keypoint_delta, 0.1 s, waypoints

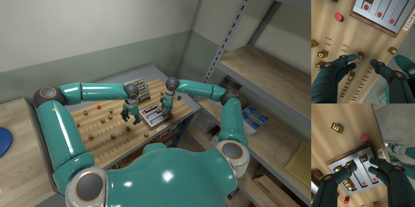R 156 729 584, 0 100 1, 28 1 -96, 29, tips 0 -24 146, 12 23 147, -12 20 146. L -46 706 475, 0 100 0, 85 0 -52, 32, tips 0 25 146, 12 -24 146, -12 -24 147. Base. Camera 1657, 10 75 66, 99 -14 0

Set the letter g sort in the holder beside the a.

R500456500499499504502499495t500499500i500501500m500503500 L499500501498499500506501496t500500500i500500500m500502500 B500500500
